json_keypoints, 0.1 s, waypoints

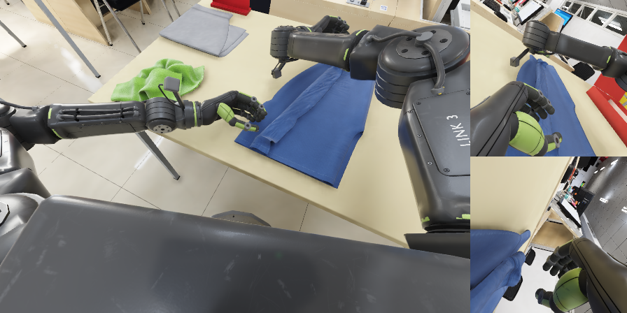R 677 -227 82, 1 -97 -23, 100 2 -2, 30, tips 15 25 124, 21 69 125, 4 69 125, -13 70 122, -28 71 109. L 366 -2 76, -29 -93 -23, -96 30 -1, 30, tips 15 -24 124, 21 -69 125, 4 -70 125, -12 -70 121, -28 -72 109. Base. Head 9 63. Camera 85 11 428, 45 7 -89, 15 -99 0
{"right": {"points": [675.4, -110.3, 109.0, 651.9, -227.6, 82.2, 701.4, -226.8, 81.2], "thumb": [14.8, 24.8, 124.4], "index": [20.9, 69.3, 125.3], "middle": [3.7, 69.4, 125.3], "ring": [-12.9, 69.7, 121.8], "little": [-27.9, 71.3, 109.3]}, "left": {"points": [400.7, 109.6, 103.0, 342.4, 5.3, 75.6, 390.2, -9.5, 76.0], "thumb": [15.1, -24.4, 124.5], "index": [21.0, -69.1, 125.3], "middle": [4.0, -69.7, 124.9], "ring": [-12.4, -69.7, 121.4], "little": [-27.8, -71.7, 109.1]}, "base": [0.0, 0.0, 0.000], "head": [0.149, 1.101]}

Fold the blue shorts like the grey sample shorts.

{"right": {"points": [676.9, -105.3, 112.1, 652.6, -222.5, 85.2, 703.7, -221.7, 84.2], "thumb": [14.8, 24.2, 124.5], "index": [20.9, 69.6, 125.3], "middle": [3.7, 69.5, 125.3], "ring": [-12.9, 71.2, 121.8], "little": [-27.9, 72.8, 109.4]}, "left": {"points": [403.2, 112.5, 110.1, 344.3, 9.5, 78.6, 393.7, -5.8, 78.8], "thumb": [14.9, -23.8, 124.5], "index": [21.0, -70.6, 125.2], "middle": [4.1, -69.8, 124.9], "ring": [-12.4, -71.2, 121.4], "little": [-27.8, -73.2, 109.1]}, "base": [0.1, -0.4, 0.000], "head": [0.157, 1.096]}
